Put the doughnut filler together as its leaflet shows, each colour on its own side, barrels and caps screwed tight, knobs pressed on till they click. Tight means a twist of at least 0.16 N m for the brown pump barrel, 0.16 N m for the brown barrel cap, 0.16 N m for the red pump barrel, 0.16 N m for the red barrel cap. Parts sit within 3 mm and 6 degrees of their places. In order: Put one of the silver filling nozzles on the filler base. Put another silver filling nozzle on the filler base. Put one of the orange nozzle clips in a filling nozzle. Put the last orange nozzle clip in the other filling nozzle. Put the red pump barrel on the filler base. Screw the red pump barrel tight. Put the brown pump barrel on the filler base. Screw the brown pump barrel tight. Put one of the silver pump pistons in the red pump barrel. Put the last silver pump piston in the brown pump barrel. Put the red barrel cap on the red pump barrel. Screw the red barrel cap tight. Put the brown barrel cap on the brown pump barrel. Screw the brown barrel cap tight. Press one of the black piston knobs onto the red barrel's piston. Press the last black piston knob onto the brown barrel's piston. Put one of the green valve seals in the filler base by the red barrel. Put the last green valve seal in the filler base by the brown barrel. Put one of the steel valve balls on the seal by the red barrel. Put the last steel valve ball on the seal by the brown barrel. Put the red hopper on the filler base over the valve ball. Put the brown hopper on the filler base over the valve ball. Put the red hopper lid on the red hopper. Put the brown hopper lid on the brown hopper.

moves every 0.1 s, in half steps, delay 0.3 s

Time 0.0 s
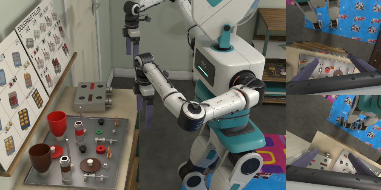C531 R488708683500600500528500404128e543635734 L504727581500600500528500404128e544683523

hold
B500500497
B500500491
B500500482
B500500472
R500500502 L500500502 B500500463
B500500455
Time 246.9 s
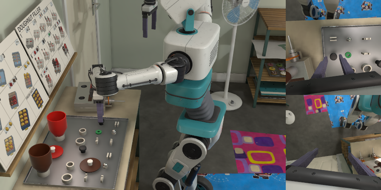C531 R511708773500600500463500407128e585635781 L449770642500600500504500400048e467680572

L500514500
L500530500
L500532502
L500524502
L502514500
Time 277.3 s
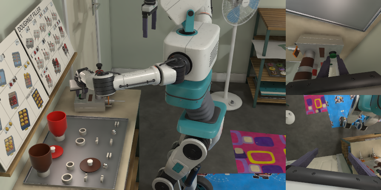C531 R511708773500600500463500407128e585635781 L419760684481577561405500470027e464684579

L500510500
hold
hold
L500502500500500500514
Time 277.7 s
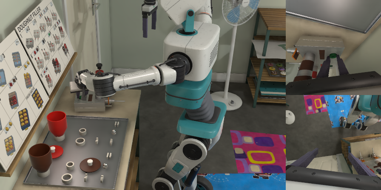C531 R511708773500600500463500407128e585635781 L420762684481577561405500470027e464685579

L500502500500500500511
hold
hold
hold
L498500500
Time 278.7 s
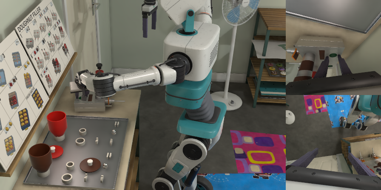C531 R511708773500600500463500407128e585635781 L420762684481577561405500470038e464686579

L505484484498496498494
L511470463497492494500
L523472430493484485500e525474452
L533486403490476477504e536474437
L538494389488472477500
L541500385488472477500
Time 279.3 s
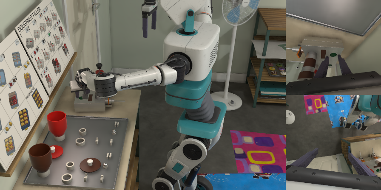C531 R511708773500600500463500407128e585635781 L421758678481578559406503465038e465683575

L541504387488470479500
L539508387486468481500
L537512385486468483500
L539516385486468483500
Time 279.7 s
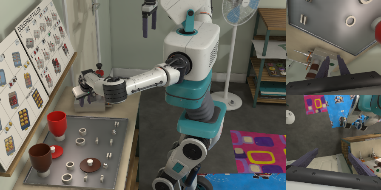C531 R511708773500600500463500407128e585635781 L431757650483587547420515442032e479680555

L539516385485468485500
L537516385485468485500
L537516385485466485500
L539516385485466485500
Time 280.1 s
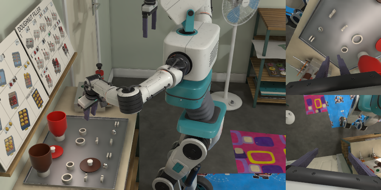C531 R511708773500600500463500407128e585635781 L439759628484592535437517425032e490682545

L541516385485466485500e575522473
L539516385485466485500e570526478
L539514385485468487500
L541514383485468487500
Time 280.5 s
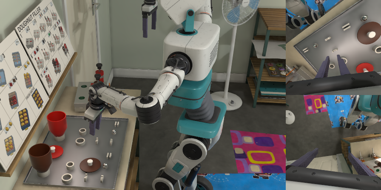C531 R511708773500600500463500407128e585635781 L449763599487597520463514408032e512688535

L541516385485466485500
L538516393485468485500e543508496
L528520418487474489500e526506498
L517522447489480493500e512504499
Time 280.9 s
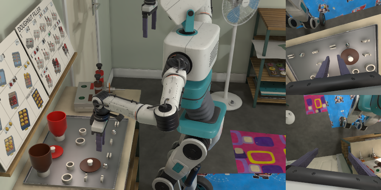C531 R511708773500600500463500407128e585635781 L458766574494599508489507401032e527691532

L508514475492490495500e498496500
Le498498500
L500500500
hold
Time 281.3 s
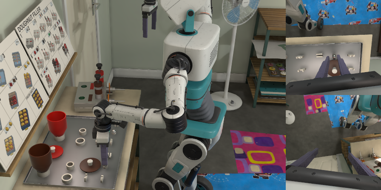C531 R511708773500600500463500407128e585635781 L462770561500600500504500400032e531692532

L500502500
L500512500
L500524500
L500524498
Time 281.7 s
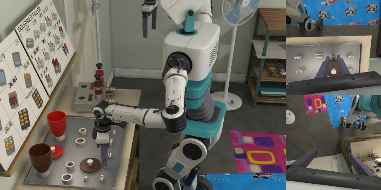C531 R511708773500600500463500407128e585635781 L462770561500600500504500400032e530692532

L500518498
L500510500
hold
hold
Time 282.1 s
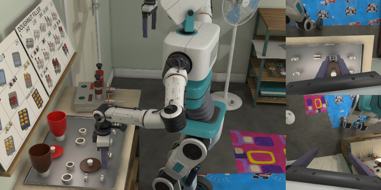C531 R511708773500600500463500407128e585635781 L462775561500600500504500400032e530692532

L500500500500500500468
hold
hold
hold
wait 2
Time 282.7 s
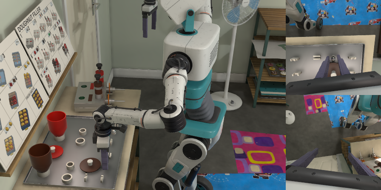C531 R511708773500600500463500407128e585635781 L462776561500600500504500400031e529692532

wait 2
L497472512
L492442525
L488420543500504502500
L485408557502506502500e470498503
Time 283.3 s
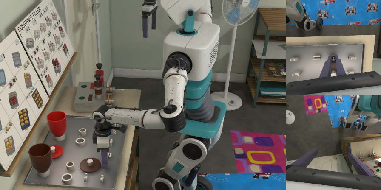C531 R511708773500600500463500407128e585635781 L462775561500600500504500400016e529692532

L482404565502506500500e449496507
L480404566500506500500e437488510
L480404566500506502500e432480514
L482404567502506502500
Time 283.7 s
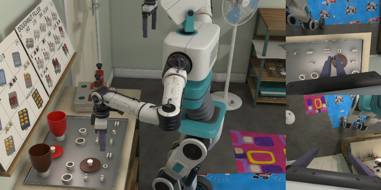C531 R511708773500600500463500407128e585635781 L459756572498600501501501400016e526691532

L482404567502506500500
L479406570502506500500
L480420583502506502500
L481436595500506502500
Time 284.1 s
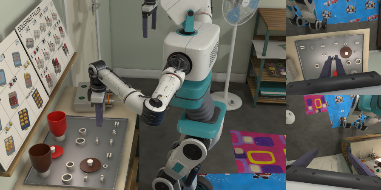C531 R511708773500600500463500407128e585635781 L454732589497600501496501400016e507685536

L480456605500506502500e422446557
L480476613502508502500
L481490615502506502500
L483498617502506502500
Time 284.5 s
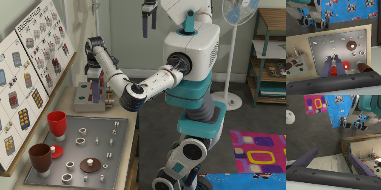C531 R511708773500600500463500407128e585635781 L450718606496600501492501400016e493677544

L481500619504506502500
L481502619504506504500e448472588
L481502619502506504500e455470594
L481502619502506504500
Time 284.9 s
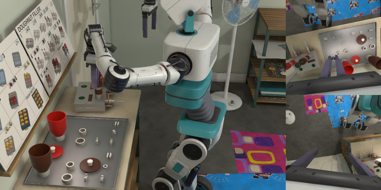C531 R511708773500600500463500407128e585635781 L446715632495600501487500401016e477667560

L481502619502506502500
L481500617504506502500
L481500617504506504500
L479502619502506504500e494488610
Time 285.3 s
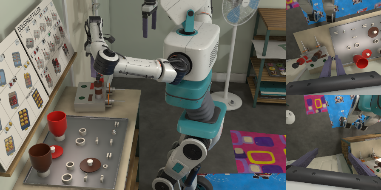C531 R511708773500600500463500407128e585635781 L443715659493600501483500402016e466661583

L479502619502506504500
L477502616504506504500
L473514614504506504500
L468532606501508506500
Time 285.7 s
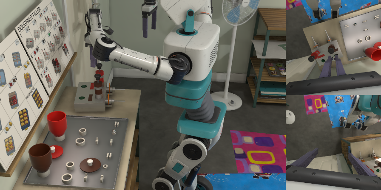C531 R511708773500600500463500407128e585635781 L439715685492600502478500402016e462659608

L463564579501508506500
L457592550501506506500
L454606522502506504500e501556528
L453612504502506504500e497552510
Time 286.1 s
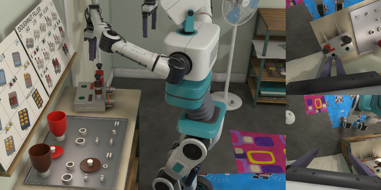C531 R511708773500600500463500407128e585635781 L434720709491600503473500404016e466662635

L456610498502506504500
L458604496502506504500
L468578495502504504500
L478552496
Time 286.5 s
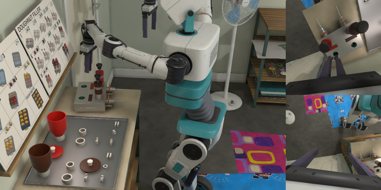C531 R511708773500600500463500407128e585635781 L425744714489599504469500405016e467674644

L488526497500502502500
hold
L498500498
hold
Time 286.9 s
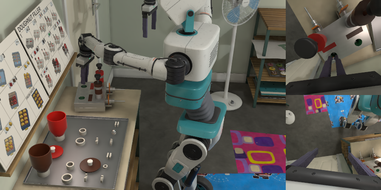C531 R511708773500600500463500407128e585636781 L419759714487599505466500406016e467684647

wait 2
L500508498
L500518498
L500520498
L500516500
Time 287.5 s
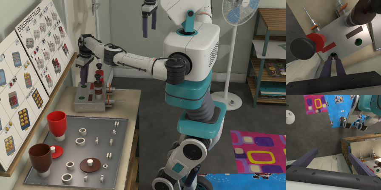C531 R511708773500600500463500407128e585636781 L419760713487599505466500406016e467685646

L500510500
hold
hold
hold
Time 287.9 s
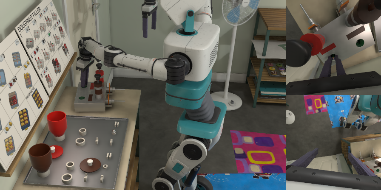C531 R511708773500600500463500407128e585636781 L419763713487599505466500406016e467687646

L500500500500500500514
L500500500500500500512
hold
hold
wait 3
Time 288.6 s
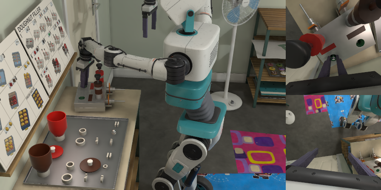C531 R511708773500600500463500407128e585636781 L419763713487599505466500406030e467687647

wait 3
L506470501500498500504
L512436499
L522408500500496498500e493442485
L534396501500494496500
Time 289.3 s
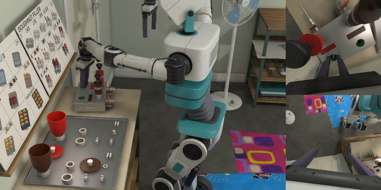C531 R511708773500600500463500407128e585636781 L419763713487599505466500406028e467687647

L540390502498492496500
L542390498498492496500
L544392482500492496500
L544404460500492496500e494438453
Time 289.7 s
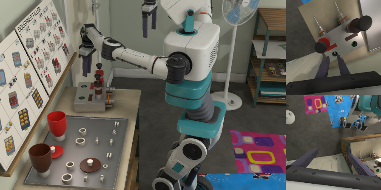C531 R511708773500600500463500407128e585635781 L425742713488599505469501405032e466676643

L542430432498490496500e487450424
L543458406499490494500e479470400
L538482391499492494500e481486384
L535496385499492494500e489494380
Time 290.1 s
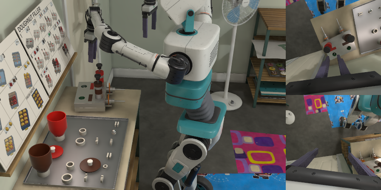C531 R511708773500600500463500407128e585635781 L435719707489599504476501403032e466663636

L535502385499492494500
L535504385498492496500
L535504383498492496500
L535506383497492494500
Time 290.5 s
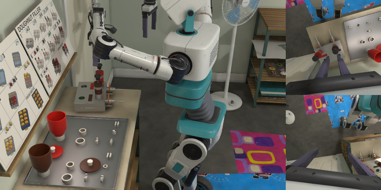C531 R511708773500600500463500407128e585635781 L444715680492600503483502401032e462658604

L534520389497492494500
L536538395499492494500e533530401
L533562407499492494500e536534411
L531584423496492496500
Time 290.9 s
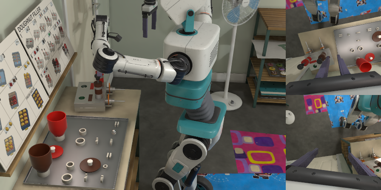C531 R511708773500600500463500407128e585635781 L451716658493600503489502401032e465661585

L528600438496492496500
L525606450498492496500
L524608454498492496500
L524606456498492496500
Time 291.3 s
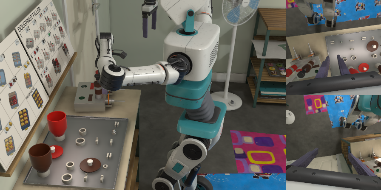C531 R511708773500600500463500407128e585635781 L459735637496600501496501400032e474672562

L522602458500492498500
L522596460500494498500e527528472
L517572469500496498500e518518484
L510546479e511512489
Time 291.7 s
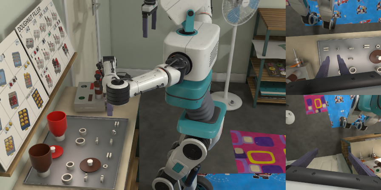C531 R511708773500600500463500407128e585635781 L463756628499600500501500400032e479679556

L505522490500498500500
L502506498
hold
hold
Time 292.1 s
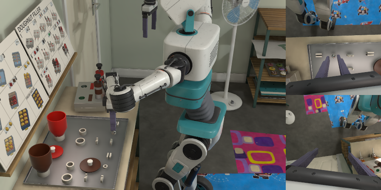C531 R511708773500600500463500407128e585635781 L467770622500600500504500400032e483684551

L500512500
L500522500
L500524500
L500518500
L500510500
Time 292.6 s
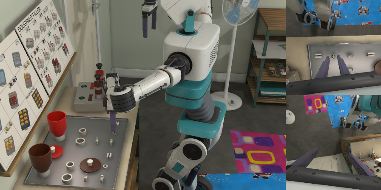C531 R511708773500600500463500407128e585635781 L467772622500600500504500400032e483685551

hold
hold
L500500502500500500468
hold
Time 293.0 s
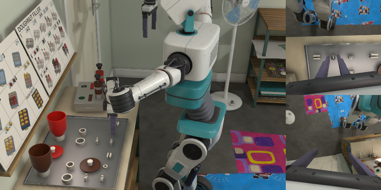C531 R511708773500600500463500407128e585635781 L467775622500600500504500400032e483686552

hold
hold
hold
hold
